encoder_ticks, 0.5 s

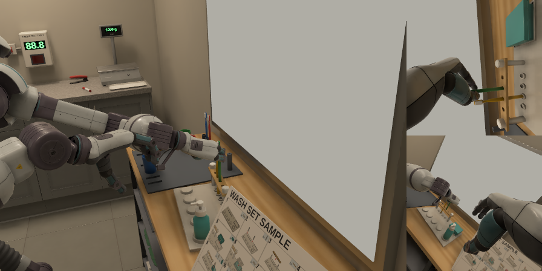R joints -35 77 72 132 95 -37 -3, 567 -374 347, 39 25 -89, 76 46 46, 85, tips 21 5 153, 33 111 155, 9 111 154. L joints 88 18 -69 100 -3 -89 11, 845 -14 191, 53 63 -57, -81 58 -10, 0, tips 22 -47 153, 25 -72 155, 9 -56 79. Torso joints 437. Base. Camera 613 -1239 762, 14 92 -36, 98 -17 -5
1652,2924,2870,3548,3126,1631,2019,85,21,5,153,33,111,155,9,111,154,3044,2253,1265,3183,2018,1037,2176,0,22,-47,153,25,-72,155,9,-56,79,437,0,0,2048

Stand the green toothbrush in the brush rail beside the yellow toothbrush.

1652,2924,2869,3548,3126,1631,2019,85,22,5,153,33,111,155,9,112,154,3036,2253,1258,3178,2009,1045,2184,0,25,-61,149,27,-55,149,9,-56,79,437,0,0,2048
